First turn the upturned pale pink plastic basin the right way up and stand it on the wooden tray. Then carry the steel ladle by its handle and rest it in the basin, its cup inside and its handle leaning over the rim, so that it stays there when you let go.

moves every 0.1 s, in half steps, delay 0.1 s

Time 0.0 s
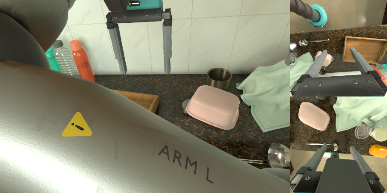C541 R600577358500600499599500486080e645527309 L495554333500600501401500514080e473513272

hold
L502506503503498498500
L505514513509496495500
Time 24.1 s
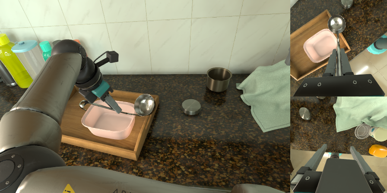C541 R600577358500600499599500486080e645527309 L465601355519594527576504435014e462548273

L421496500498456497500
L434500502500462496500
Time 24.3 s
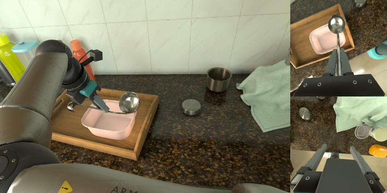C541 R600577358500600500599500486080e645527309 L455600355515594530586503449014e462545272

L448502503501470495500
L464500502502480496500
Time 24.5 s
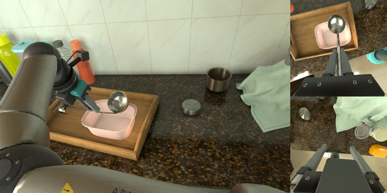C541 R600577358500600499599500486080e645527309 L448600355512594532592501462014e462547272

L479502500501488497500
L491502501
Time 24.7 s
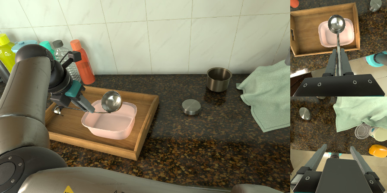C541 R600577358500600499599500486080e645527309 L445600355512594533595499468014e462549273

hold
L499498503503500501500
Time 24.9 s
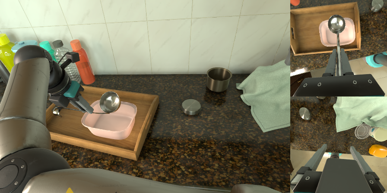C541 R600577358500600499599500486080e645527309 L444600355512594533595499469014e463551273

hold
L500498500
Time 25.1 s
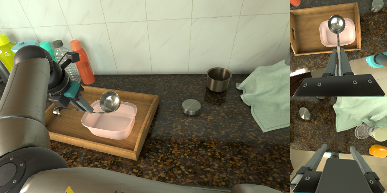C541 R600577358500600499599500486080e645527309 L444600355511594533595499469014e462550273

L500500500500500500500
L500500500
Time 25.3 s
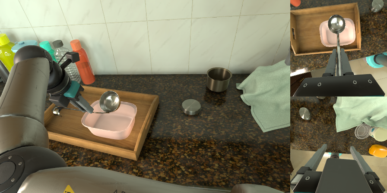C541 R600577358500600499599500486080e645527309 L444600355511594533595500469014e462549273

L500506500
L500514500
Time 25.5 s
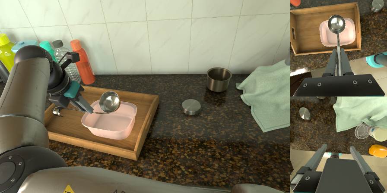C541 R600577358500600499599500486080e645527309 L444600355511594533595500469014e462549273

L500528500503498501500
L501538497504496500500
